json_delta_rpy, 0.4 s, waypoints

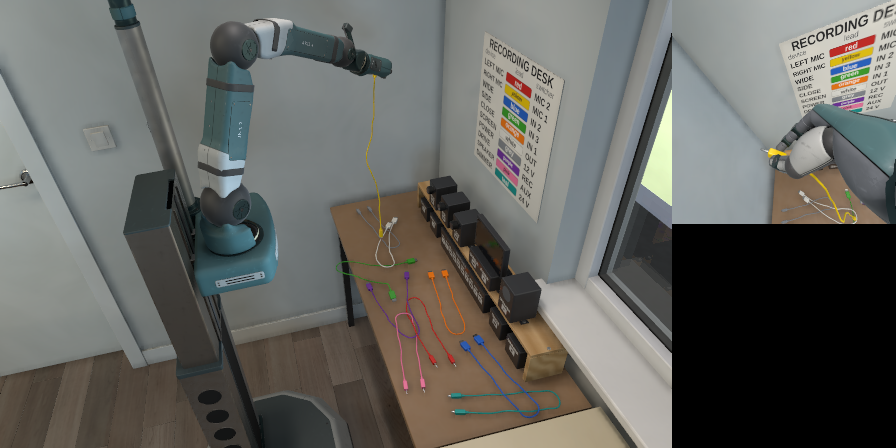R 542 438 659, 8 83 -55, 94 -25 -23, 1, tips 16 35 124, 16 58 125, 7 45 63. Base. Camera 168 -997 1219, 11 79 -60, 97 -21 -9

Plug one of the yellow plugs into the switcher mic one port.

{"arm": {"position": {"x": 13.4, "y": 71.3, "z": -30.7}, "rotation": {"roll": 0.4, "pitch": -0.4, "yaw": 3.8}, "grip": 0.00, "thumb": {"thumb_x": 1.5, "thumb_y": 15.4, "thumb_z": -5.6}, "index": {"index_x": 3.0, "index_y": -15.3, "index_z": -6.6}, "middle": {"middle_x": -0.1, "middle_y": 0.0, "middle_z": 0.7}}}
